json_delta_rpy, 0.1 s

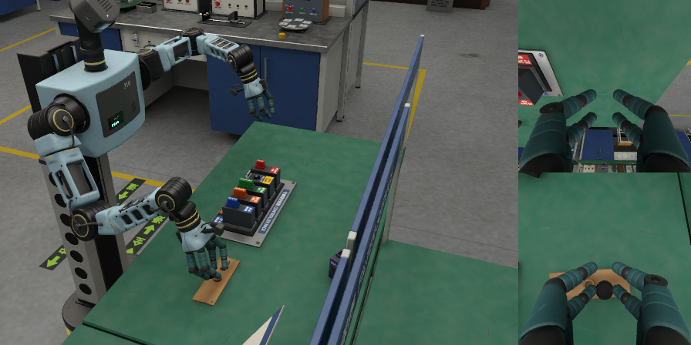R 580 -330 73, 44 -2 -90, -5 -100 0, 19, tips 19 -17 131, 19 18 131, -19 19 131, -19 -19 131. L 454 361 162, 41 2 -91, -5 100 0, 21, tips 19 19 131, 19 -19 131, -19 -19 131, -19 19 131. Base. Camera 1017 -1133 939, -31 78 -54, 93 36 -1

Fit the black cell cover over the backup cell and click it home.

{"right": {"position": {"x": -2.2, "y": 22.8, "z": 8.9}, "rotation": {"roll": 0.0, "pitch": 0.0, "yaw": 1.8}}}
